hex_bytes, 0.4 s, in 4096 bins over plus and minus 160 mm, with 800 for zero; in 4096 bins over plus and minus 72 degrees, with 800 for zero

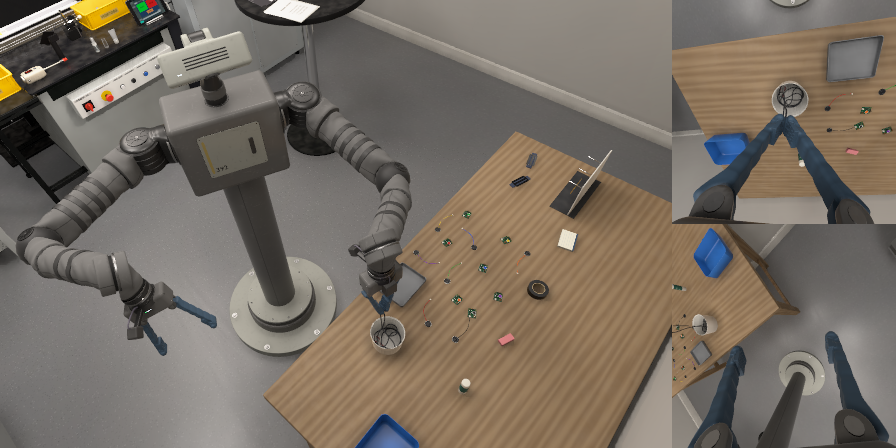R -418 1012 450, 35 93 -14, -89 28 -35, 124. L 53 1091 550, 2 100 -8, 85 2 52, 0. Camera 1300, -5 80 60, 100 6 0

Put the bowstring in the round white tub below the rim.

80080080080080080000080B8739447EF823805FFF
